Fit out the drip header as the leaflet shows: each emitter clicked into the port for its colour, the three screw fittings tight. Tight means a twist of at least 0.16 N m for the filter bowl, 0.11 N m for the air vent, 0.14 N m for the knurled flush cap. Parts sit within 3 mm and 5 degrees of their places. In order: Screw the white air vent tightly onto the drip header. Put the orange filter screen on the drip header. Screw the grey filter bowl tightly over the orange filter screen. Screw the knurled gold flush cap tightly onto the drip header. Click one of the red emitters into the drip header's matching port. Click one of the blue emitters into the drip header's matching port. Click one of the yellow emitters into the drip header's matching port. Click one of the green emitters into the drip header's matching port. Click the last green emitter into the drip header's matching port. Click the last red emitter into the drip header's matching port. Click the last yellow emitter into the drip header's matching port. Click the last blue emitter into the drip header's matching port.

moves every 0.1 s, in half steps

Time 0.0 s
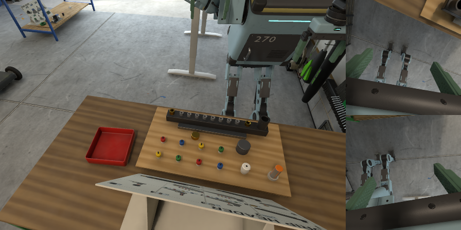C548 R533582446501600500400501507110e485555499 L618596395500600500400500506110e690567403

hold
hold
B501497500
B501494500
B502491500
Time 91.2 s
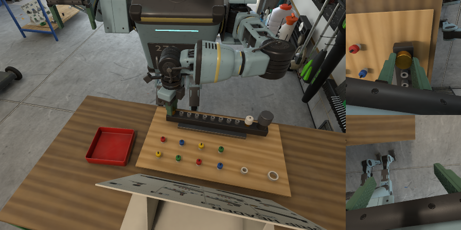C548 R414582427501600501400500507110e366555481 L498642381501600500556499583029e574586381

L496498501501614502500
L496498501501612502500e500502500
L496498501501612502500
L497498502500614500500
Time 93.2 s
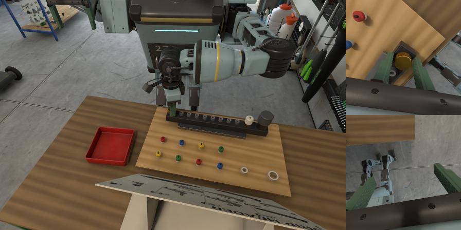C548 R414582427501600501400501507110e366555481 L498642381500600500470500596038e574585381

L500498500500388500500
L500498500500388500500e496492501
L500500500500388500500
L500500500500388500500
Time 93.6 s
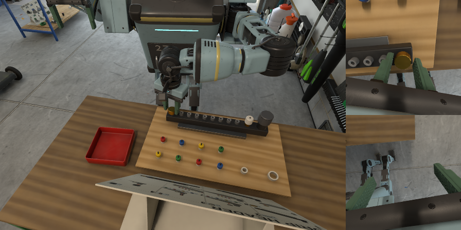C548 R414582428501600500400501507110e366555481 L498642381501600500409501541038e574583381

L500500500500388500500e500494500
L500500500501388502500
L500500500501388502500e501486502
L500500500500388500500
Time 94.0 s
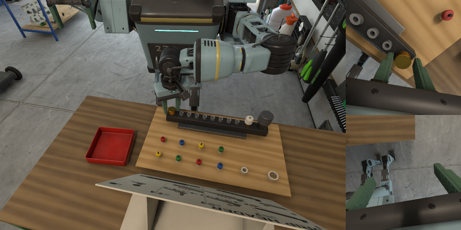C548 R414582427501600500400501507110e366555481 L498642381500600500409500458038e574582381

L500498500500388500500
L500500500500388500500
L500500500500396500462e498488501
L500500500500434500500
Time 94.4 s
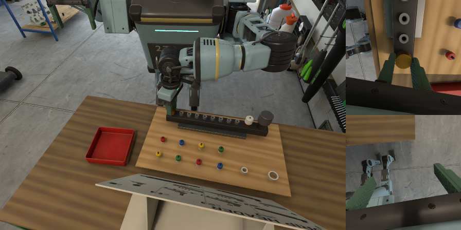C548 R414582427501600500400501507110e366555481 L498642381501600500465501406029e574580381

L500500500498476501500
hold
hold
hold
L499500498500548500500
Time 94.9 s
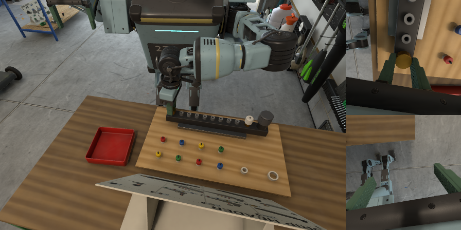C548 R414582427501600500400501507110e366555481 L498642381500600500469500405028e574579381

L499500498500596500500
L499500498500612500500e502510499
L499500498500612500500
L499500498500614500500
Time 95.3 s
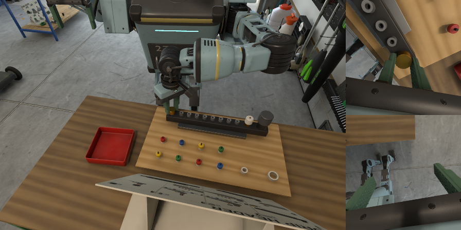C548 R414582428501600500400501507110e366555481 L498642381500600500411501454028e574582381

L499500498500614500500e497504500
L499500498500614500500
L499500498500612500500
L498500497500614500500e497504500
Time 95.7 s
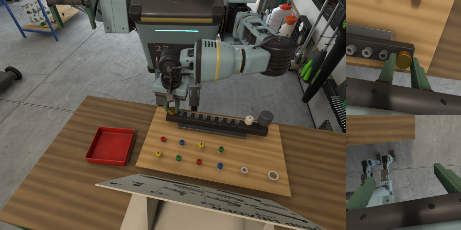C548 R414582428501600500400501507110e366555481 L498642381501600500407500536028e574584381

L496500498500614500500
L496500498498614501500
L496500498498614501500
L496498498500614500500e497502500
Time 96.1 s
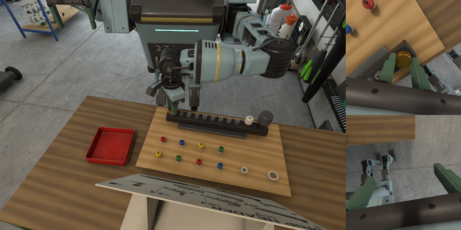C548 R414582427501600500400500507110e366555481 L498642381501600500466500594028e574585381

L497498500500614500500
L496498501498614501500
L496498501501614502500e497502500
L496498501501614502500
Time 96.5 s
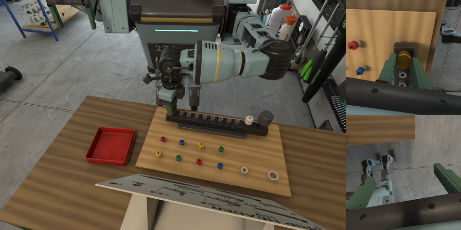C548 R414582427501600501400501507110e366555481 L498642381501600500549499587028e574586381

L496498501498614501500
L496498501500614500500
L496498501501614502500e500500500
L497498502501614502500
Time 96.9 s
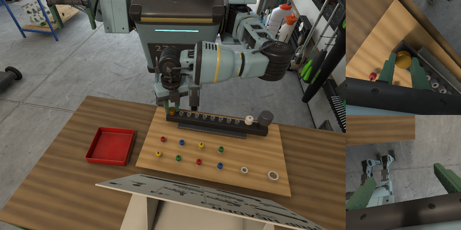C548 R414582427501600500400501507110e366555481 L498642381501600500598499520028e574587381

L497498502500606500515
L497498502500566500510
hold
hold
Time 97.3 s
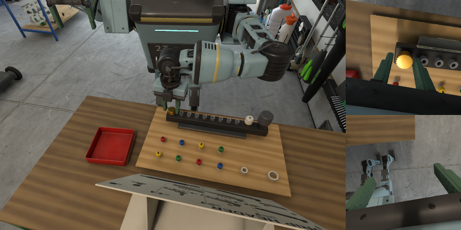C548 R414582428501600500400501507110e366555481 L498642381501600500595499470038e574588380

L502502499501492502500
L502502499501452502500e503494500
L500500500500410500500
L500498500500392500500
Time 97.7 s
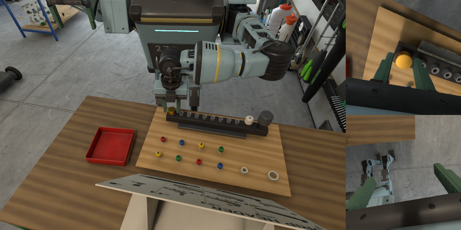C548 R414582427501600500400501507110e366555481 L498642381500600500600500505038e574587381

L500498500500388500500e500494500
L500500500500386500500
L500500500500388500500
L500500500500388500500e496494501
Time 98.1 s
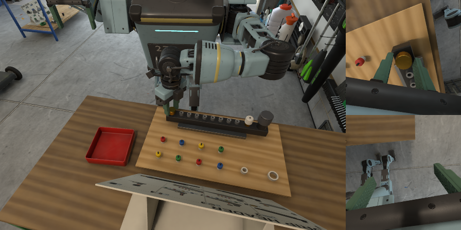C548 R414582427501600500400501507110e366555481 L498642381500600500562500578038e574586381

L500500500500388500500
L500500500500388500500
L500502500500388500500e500494500
L500498500500386500500
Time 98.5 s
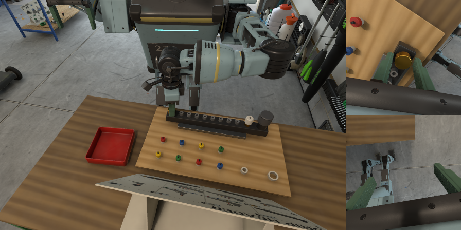C548 R414582427501600501400501507110e366555481 L498642381501600500482501598038e574585381

L500498500501388502500e498488501
L500500500501388502500
L502500499500386500500
L500500500500386500500
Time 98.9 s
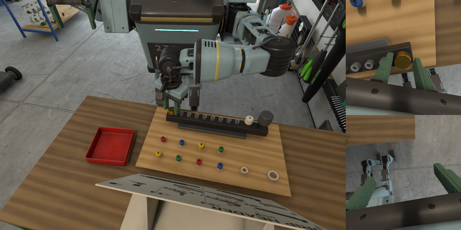C548 R414582427501600500400501507110e366555481 L498642381500600500414500551038e574584381

L500500500500388500500e500492500
L500500500500388500500
L500500500500388500500e498488501
L500498500500388500500
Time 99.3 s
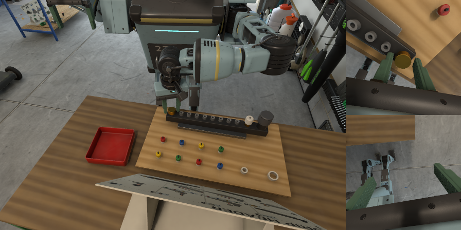C548 R414582427501600500400501507110e366555481 L498642381501600500405501469038e574582381

L500500500500386500500
L500500500500386500500e503494500
L500500500498396501462
L500500500498436501500
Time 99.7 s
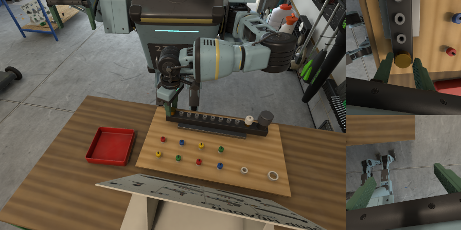C548 R414582427501600500400501507110e366555481 L498642381501600500459500409031e574580381

L500500500500478500500
hold
hold
hold
L500500500500544500500e503500500
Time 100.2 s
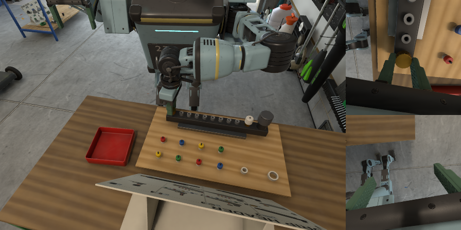C548 R414582427501600500400501507110e366555481 L498642381501600500468500405029e574580381

L500500500500590500500
L499500498500606500500e500502500
L499500498500606500500
L499500498500608500500
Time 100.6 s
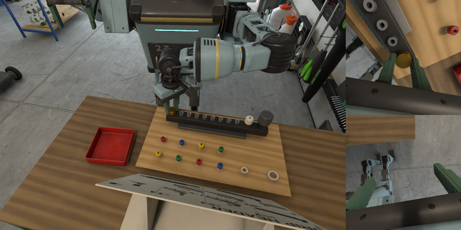C548 R414582428501600500400500507110e366555481 L498642381501600500413500451029e574581381

L499500498500608500500
L499500498500606500500
L499500498500606500500e497502500
L499500498500608500500
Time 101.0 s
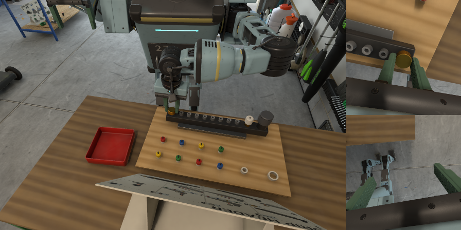C548 R414582428501600500400501507110e366555481 L498642381500600500404500529029e574583381

L497500500500608500500
L496500498500608500500
L496500498500608500500e497500500
L497500500498606501500
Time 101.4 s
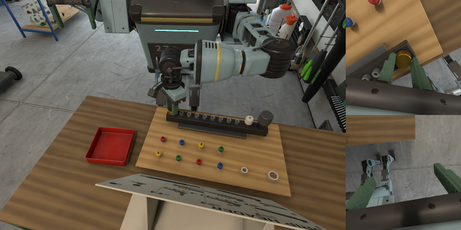C548 R414582428501600500400500507110e366555481 L498642381501600501455500589029e574585381

L497500500498606501500
L497500500500608500500
L496500501500608500500e497502500
L496500501498608501500
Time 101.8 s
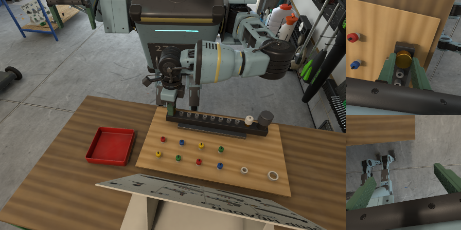C548 R414582427501600500400500507110e366555481 L498642381501600500534500594029e574586381

L496500501500608500500
L496500501500608500500
L496500501500606500500e497500500
L497500502501608502500
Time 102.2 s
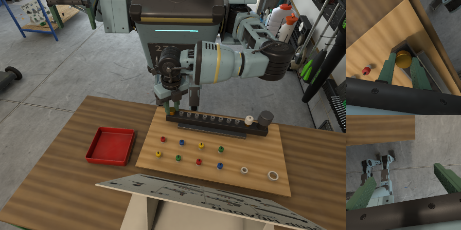C548 R414582427501600500400500507110e366555481 L498642381501600500592499540029e574587381

L497500502501608502500
L497500502500608500500e500502500
L497498502500602500500
L498498501500582500500
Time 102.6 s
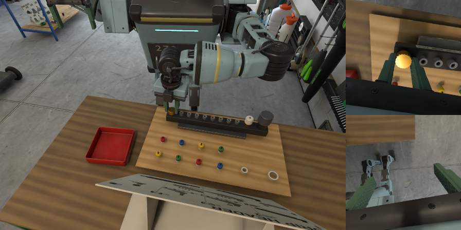C548 R414582427501600500400500507110e366555481 L498642381501600500593499462029e574588381

L498498501500560500500
L498498501500550500500
L498498501500550500500
L498498501500550500500e500496500
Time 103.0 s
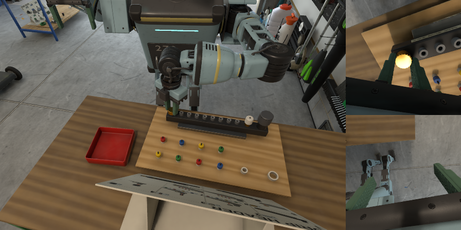C548 R414582427501600500400501507110e366555481 L498642381501600500569499428029e574589381

L498498501500546500500
L498498501500534500500
L500500500500492500500
hold
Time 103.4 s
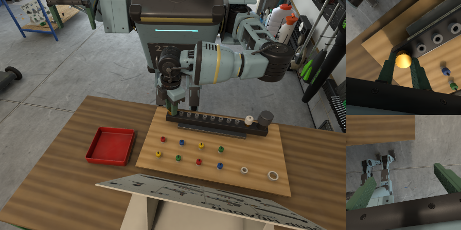C548 R414582427501600500400501507110e366555481 L498642381501600499555499417029e574588381

hold
hold
hold
L500500500500528500500
L500500500500560500500
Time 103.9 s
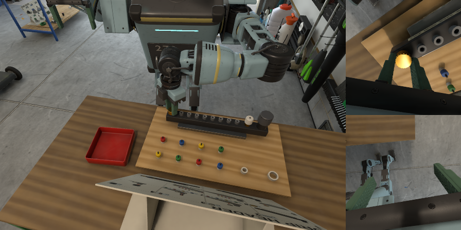C548 R414582427501600500400501507110e366555481 L498642381501600500551499414029e574589381

L500500500500574500500
L500500500500570500500e500496500
L500500500500544500500
hold
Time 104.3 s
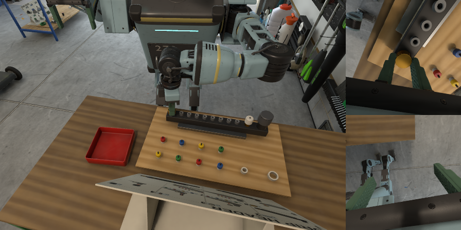C548 R414582428501600500400501507110e366555481 L498642381500600500509500400029e574588381

hold
L500500500500502500515
L500500500500502500511
hold
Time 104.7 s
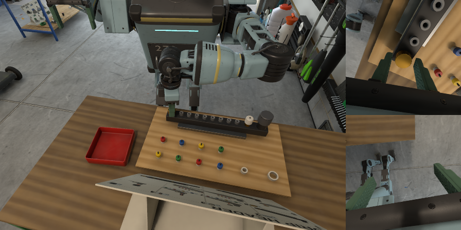C548 R414582427501600500400501507110e366555481 L498642381500600500507500400039e574588381

hold
L500498500
L500484500
L498472494500498500500
L493476472500482500500
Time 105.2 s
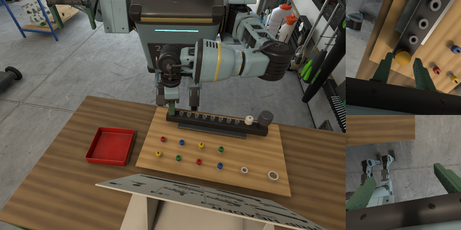C548 R414582427501600500400501507110e366555481 L498639380500600500507500400040e574587381

L485490448500460500503
L481508434500430500500
L479520428500406500496e469502499
L479528428500398500500
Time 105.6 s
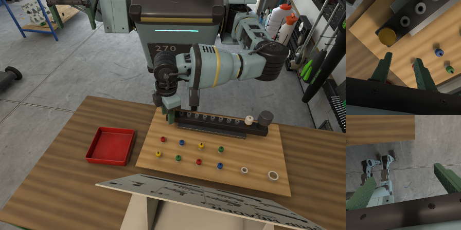C548 R414582427500600500400500507110e366555481 L494640367501600500554500416039e569587380

L479532430498404501500
L484536444497434500500
L489530460497466500500
L494520479498486501500
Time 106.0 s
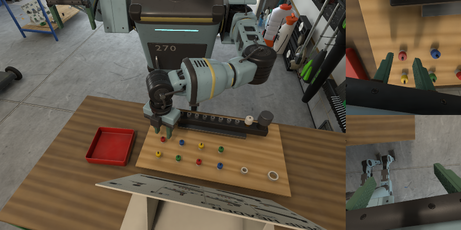C548 R414582427501600501400500507110e366555481 L490646355501600500588499453038e562591380

hold
hold
hold
L498512501
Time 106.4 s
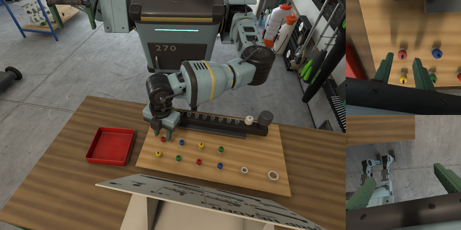C548 R414582428501600500400501507110e366555481 L490647354500600499589499454038e562591380

L497526502
L497528502
L498522501502500499462
L500512500
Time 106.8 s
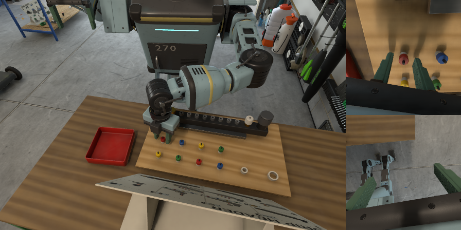C548 R414582427501600500400501507110e366555481 L490652354501600500589499454037e561594381

L500504500500500500500
hold
hold
hold
L500498500
